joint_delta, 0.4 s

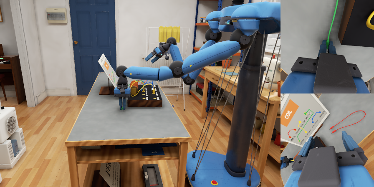R joints 17 17 140 0 -109 22, 525 -354 229, 72 -22 -66, -51 -81 -28, 94. L joints -7 56 36 0 -92 -88, 715 134 13, 0 0 -100, -99 10 0, 10. Torso joints 589. Base. Camera 622 1337 493, -1 -95 -31, -100 1 1

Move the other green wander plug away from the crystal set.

L510509548507468491490 B500500500
